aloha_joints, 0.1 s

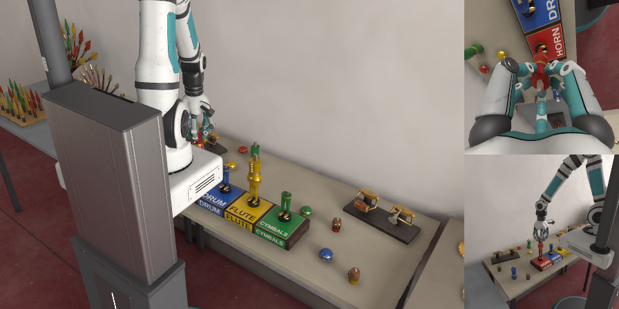R joints -29 10 137 0 33 -79, 370 172 223, 0 0 -100, -30 95 0, 31, tips 0 -26 146, 20 -7 146, 12 17 146, -14 20 146, -22 -7 146. Torso joints 743. Base. Camera -527 -656 905, 67 51 -53, 60 -80 0
[-0.504, 0.172, 2.389, 0.000, 0.583, -1.373, 0.20, 0.000, -0.026, 0.146, 0.020, -0.007, 0.146, 0.012, 0.017, 0.146, -0.014, 0.020, 0.146, -0.022, -0.007, 0.146, 0.743, 0.000, 0.000, 0.000]

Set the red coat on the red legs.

[-0.502, 0.174, 2.396, 0.004, 0.566, -1.370, 0.10, 0.000, -0.013, 0.140, 0.004, -0.002, 0.137, 0.000, 0.003, 0.136, -0.004, 0.006, 0.138, -0.004, -0.002, 0.137, 0.743, 0.000, 0.000, 0.000]
